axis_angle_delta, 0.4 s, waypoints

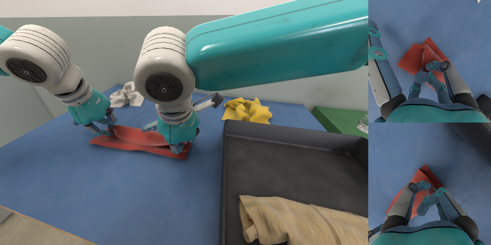R 413 73 34, 38 0 -93, -92 14 -37, 0, tips 0 -6 122, -18 0 79, 0 7 122, -101 0 103. L 431 284 36, 38 -1 -92, 92 7 38, 0, tips 0 -1 117, 98 0 106, 0 -13 126, 17 0 79. Base. Head 11 35. Camera 163 18 277, 80 16 -58, 20 -98 0

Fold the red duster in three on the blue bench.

right position: 0.0 0.0 0.0; rotation: 0.44 0.90 0.03 0.1; thumb: 0.0 0.4 -0.3; index: 0.0 0.0 0.0; middle: 0.0 -0.4 -0.2; ring: 0.0 0.0 0.0
left position: 0.2 0.2 0.5; gripper: 0.0; thumb: 0.0 0.0 -0.1; index: -0.1 0.0 0.1; middle: 0.0 0.3 -0.1; ring: 0.0 0.0 0.0
base: 0.0 0.0 0.0
head: -0.1 0.1
